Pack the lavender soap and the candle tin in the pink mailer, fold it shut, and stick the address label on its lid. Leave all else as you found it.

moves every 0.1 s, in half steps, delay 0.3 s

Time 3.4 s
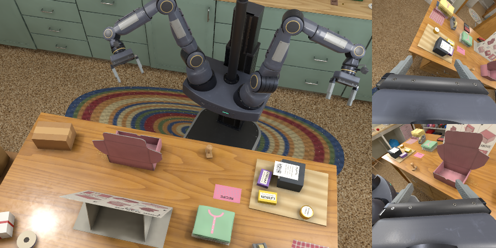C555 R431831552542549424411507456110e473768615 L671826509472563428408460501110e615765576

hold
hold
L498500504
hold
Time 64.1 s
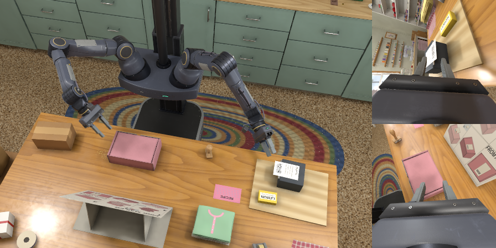C555 R405857489559570461447497415044e340813584 L600878470536530412470593519036e540795539

L517512469
L512510472
L507506483
hold
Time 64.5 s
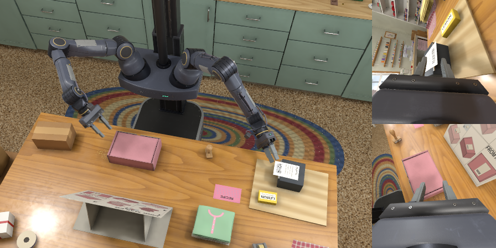C555 R405857489559570461447497415044e340813584 L604880462537530412469593519036e541800535

hold
hold
R500502503500500500503 L498500501500500500464
hold
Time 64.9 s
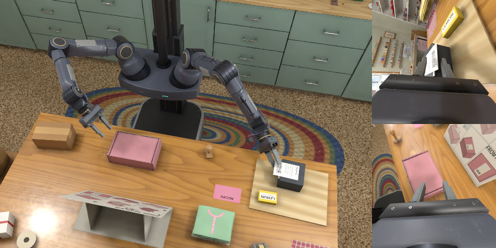C555 R405857489559570461447497415044e340813584 L605882458537530412469593519036e542803534

hold
L500500503
R501500502500500500503
R501500502500500500503
R498502501 L500496503
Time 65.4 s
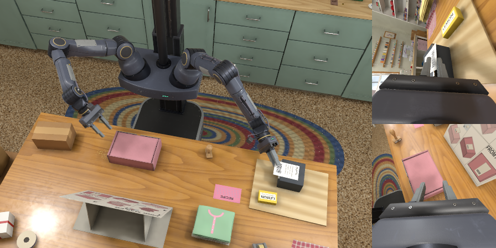C555 R405857489559570461447497415044e340813584 L605882458537530412469593519008e542803534

R497502502502502499500 L504476502e492480510
L508452501
L512442499
R500502503 L512434499
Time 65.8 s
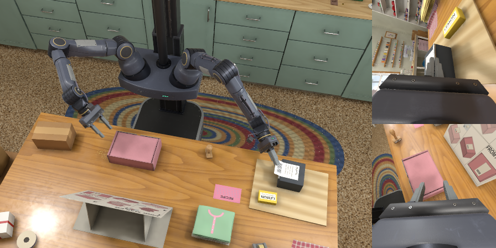C555 R405857489559570461447497415047e340813584 L606880458537529412469593518000e542802534

L510424498
L488424501500506500500
L453436506500514500500e482450544
L419462510502520499500
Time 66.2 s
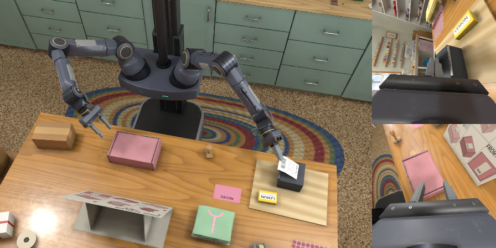C555 R404857489559570461446498416047e340813584 L608866457537530412469593519000e542795539

L394488513500524497500
L381504515499528498500
L381510515500528500500e481474525
L381510515502528499500e482476523
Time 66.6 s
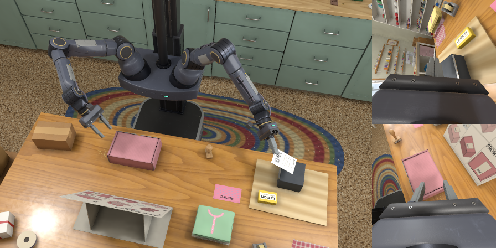C555 R404857489559570461446498416047e340814584 L596855459527531409472593523000e539784549

L379510516502530499500e483478521
L382506517503530500500e486482522
L378506514503530500500
L381506515501530502500
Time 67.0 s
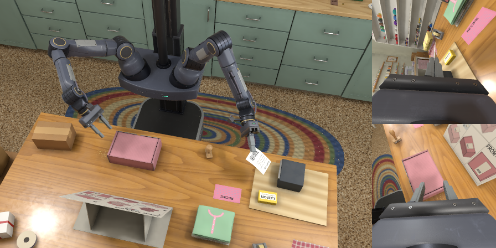C555 R404857489559570461446498416047e340813584 L571857462509531405478593528000e535778555

L381506515501530502500
L378504514503532500500
L377502516503532500500
L379502516503532500500e483492504
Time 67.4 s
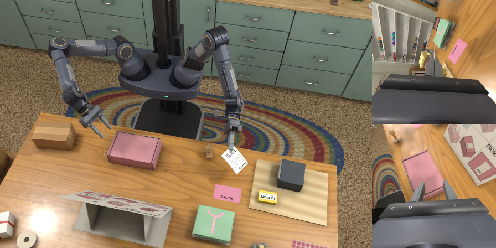C555 R404857489559570461446498416047e340814584 L545858465488532406485593534000e532775559

L382502517503532500500e481494501
L381504518502532503500
L378502522502532503500
L381502522501532502500
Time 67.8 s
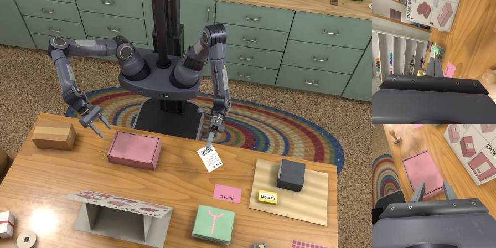C555 R404857489559570461446498416047e340813584 L522858468469534411492592538000e530773561

L384502525501530502500
L385504527501530502500
L387502530501530502500e473500490
L385502534501530502500e468500489
